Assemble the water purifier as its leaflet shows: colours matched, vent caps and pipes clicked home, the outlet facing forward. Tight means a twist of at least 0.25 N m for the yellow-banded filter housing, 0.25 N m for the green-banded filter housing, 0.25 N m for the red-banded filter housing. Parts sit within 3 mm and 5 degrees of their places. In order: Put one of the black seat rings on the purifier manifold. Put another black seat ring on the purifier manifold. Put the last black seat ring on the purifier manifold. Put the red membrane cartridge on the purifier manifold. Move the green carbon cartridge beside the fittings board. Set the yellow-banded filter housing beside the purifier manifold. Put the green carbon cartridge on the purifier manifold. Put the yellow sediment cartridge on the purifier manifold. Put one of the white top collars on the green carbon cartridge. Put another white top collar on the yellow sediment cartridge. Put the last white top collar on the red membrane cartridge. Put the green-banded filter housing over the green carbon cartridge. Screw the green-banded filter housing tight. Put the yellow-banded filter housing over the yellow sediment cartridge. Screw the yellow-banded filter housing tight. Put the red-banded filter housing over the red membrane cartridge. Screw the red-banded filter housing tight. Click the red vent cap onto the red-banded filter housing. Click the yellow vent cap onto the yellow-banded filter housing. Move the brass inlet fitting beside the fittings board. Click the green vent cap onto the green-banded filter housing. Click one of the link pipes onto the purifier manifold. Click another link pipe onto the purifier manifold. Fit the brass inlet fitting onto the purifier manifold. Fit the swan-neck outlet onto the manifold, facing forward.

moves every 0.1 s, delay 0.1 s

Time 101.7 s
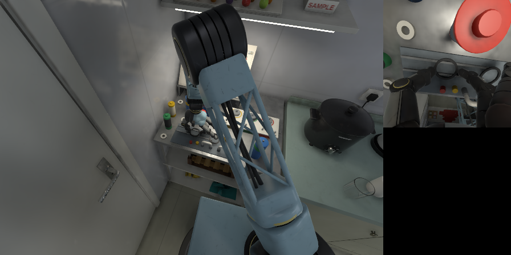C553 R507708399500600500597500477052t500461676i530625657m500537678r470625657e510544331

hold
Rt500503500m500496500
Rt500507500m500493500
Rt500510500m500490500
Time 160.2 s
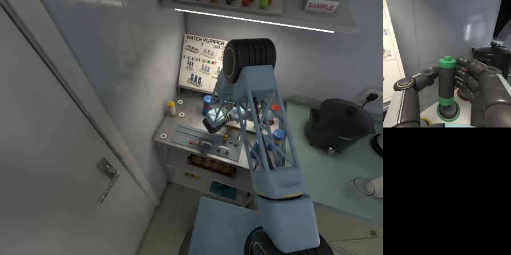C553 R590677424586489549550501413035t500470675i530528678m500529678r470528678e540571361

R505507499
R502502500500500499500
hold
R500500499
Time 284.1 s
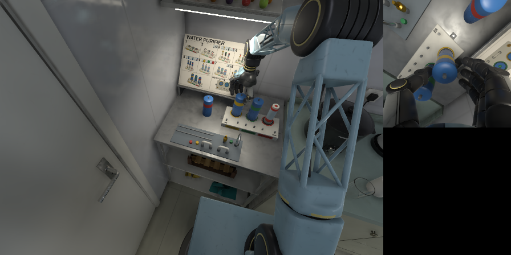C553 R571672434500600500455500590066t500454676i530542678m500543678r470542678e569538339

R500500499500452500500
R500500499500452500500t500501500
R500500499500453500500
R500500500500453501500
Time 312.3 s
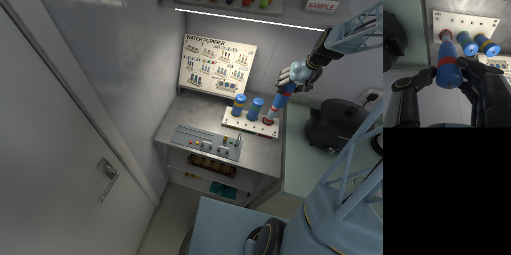C553 R619642415502595532404493527052t500466675i530529677m500541678r470528676e586514300

hold
hold
hold
hold
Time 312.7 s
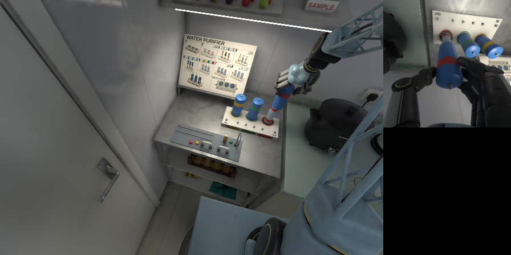C553 R619644415502595532404493527052t500466675i530529677m500541678r470528676e587514302

R498501503500500498500
R496504505500500497500
R496509504
R500514501500500499500
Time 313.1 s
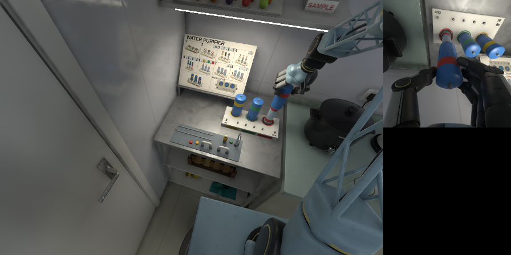C553 R618645417504595532404495527052t500466675i530529677m500541678r470528676e586515303

R501519499
R499524500
R499529500
R500532500
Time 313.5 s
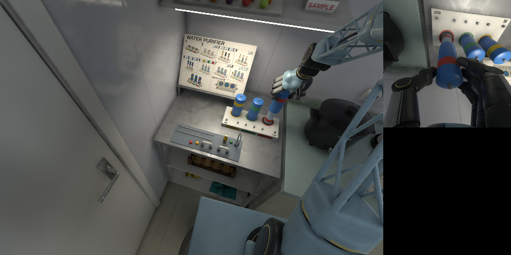C553 R618655417505594532404496527052t500466675i530529677m500541678r470528676e587517307

R500534500
R500532500e505512518
R500526500
R500519499
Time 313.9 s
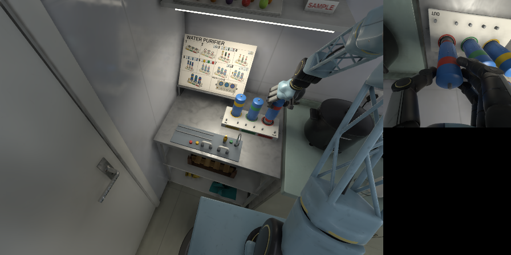C553 R618670417505595532404496527052t500466675i530529677m500541678r470528676e590523315

R501509499
hold
R500499500
hold
R500500499
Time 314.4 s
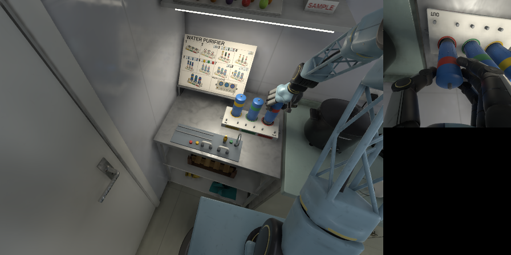C553 R618673417505594532404496527052t500466675i530529677m500541678r470528676e591525318

R500503499
R500506499500500501500
R500508500
R501507500
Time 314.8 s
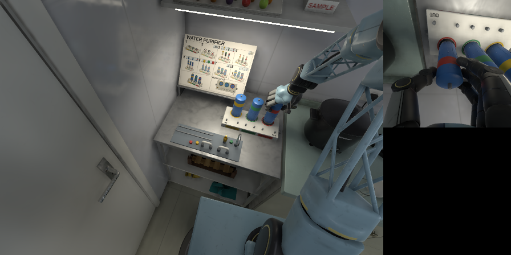C553 R618675417504595532404495527052t500466675i530529677m500541678r470528676e592525318

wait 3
Rt500507499i500499500m500490498r500499500
Rt500499500i500499500m500499500r500499500
Ri500501500m500501500r500501500
Ri500501500r500501500
Rt500499500i500502500m500501500r500502500
Ri500502500m500501500r500502500
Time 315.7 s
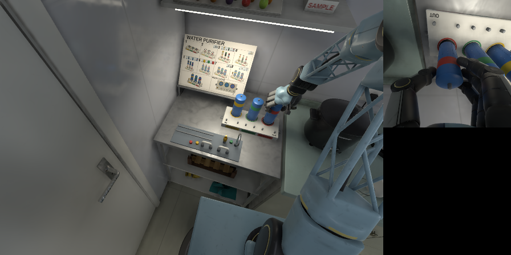C553 R618676417504595532404495527056t500464676i530530677m500543678r470529676e593526319

Rt500495500i500507500m500505500r500506500
Rt500490500i500513501m500508500r500512501
Ri500513501m500505500r500511501
Rt500494500i500507501m500502500r500508501
Rt500498500m500500499
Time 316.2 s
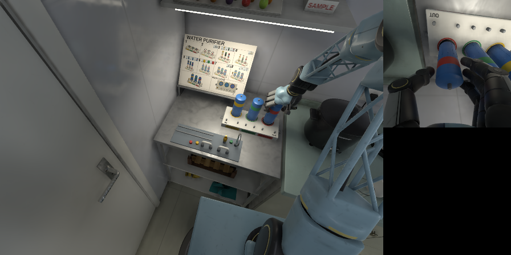C553 R618676417504595532404495527068t500457676i530541678m500548679r470539677e593526319

hold
Rr500502500
hold
R500500500499497499500
R500499500498491497500
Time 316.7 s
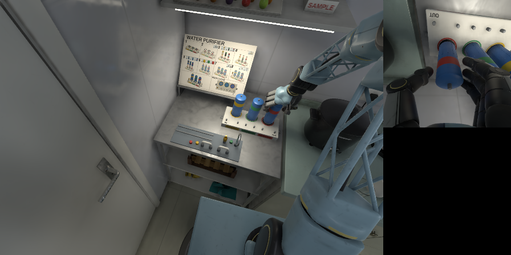C553 R618676417504595532404495527069t500455676i530543678m500547678r470543678e593526319

R499498500496485496500
R499497501494478494500m500499500
R500497501493473493500m500498500
R500497501492471494500m500497500
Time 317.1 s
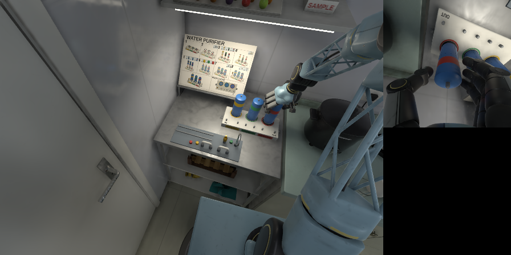C553 R618675417504596527400504500070t500455676i530543678m500548678r470541677e595527319

R499498500492470494500r500503501
R498498501493470494500m500497500r500504501e507506504
R498498501493470495500
R500497501493470496500r500501500
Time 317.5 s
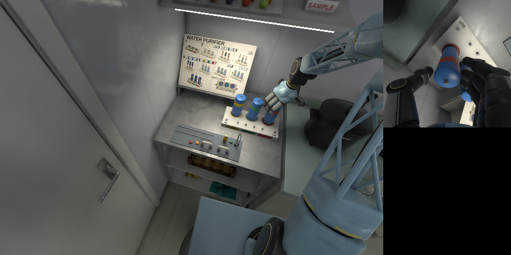C553 R617674417502599517411510455067t500455676i530543678m500545678r470543678e599529320

R501497501493470497500
R499496502493470498500r500499500
R499497501493471499500
R500497501494472499500
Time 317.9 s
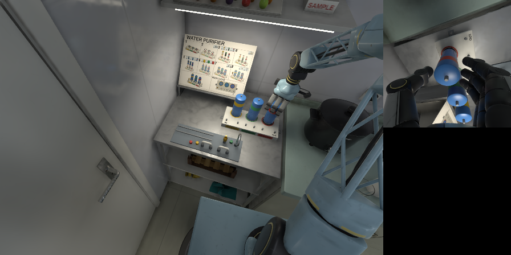C553 R617673417501600507441506419066t500455676i530543678m500544678r470543678e605533321

R500498501495477500500
R499498501496484500500
R499499500498490500500
hold
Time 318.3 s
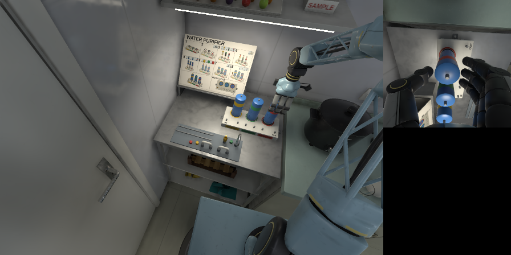C553 R617672417500600500469500405066t500455676i530543678m500544678r470543678e610536323

hold
hold
Rt500503500i500497500m500497500r500496500
Rt500507500i500493500m500493500r500493500
Rt500510500i500490500m500490500r500490500
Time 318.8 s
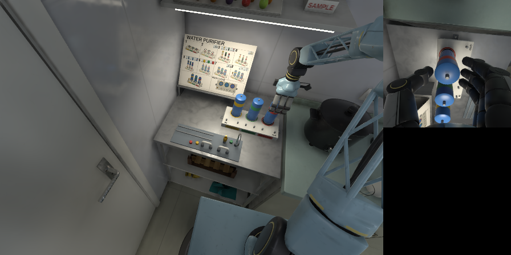C553 R617672417500600500471500404064t500456676i530542678m500542678r470541678e610537323

R500500500500503500500t500512500i500489500m500489500r500490500
R500500500500512500500t500501500i500495500m500501500r500495500
R500500500500523500500t500499500i500495500r500496500
R500501500499535500500t500512497i500496499m500493499r500495499
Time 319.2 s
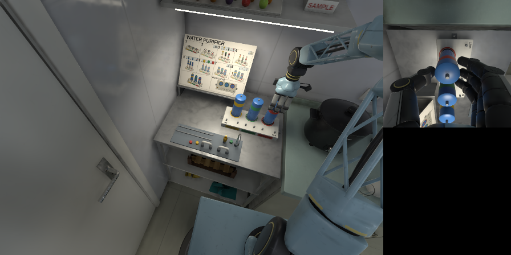C553 R617672418500600500459500409055t500461676i530532678m500539678r470532678e609536323

R499500500500544500500t500525493i500490497m500486497r500490497
R499500500500547500500t500534488i500487496m500481496r500486495
R499500499500547500500
R498500499500548500500t500532488i500489497m500479495r500492498
